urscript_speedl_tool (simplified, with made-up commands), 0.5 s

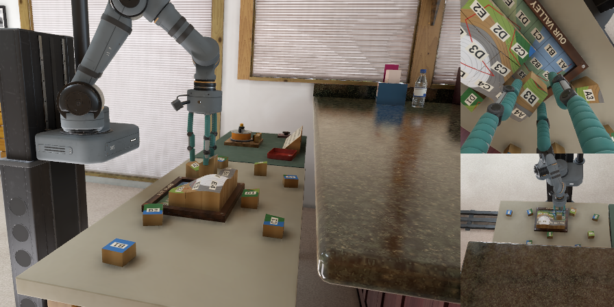R -71 253 1011, 0 100 0, -97 0 22, 52. Base. Camera 361, 1 23 97, 100 -4 0

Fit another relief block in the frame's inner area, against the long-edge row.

speedl(in_tool([0.000, -0.023, 0.053, 0.00, 0.00, 0.00]), a=5)
rq_move(230)
set_base([0.000, 0.000, 0.000])
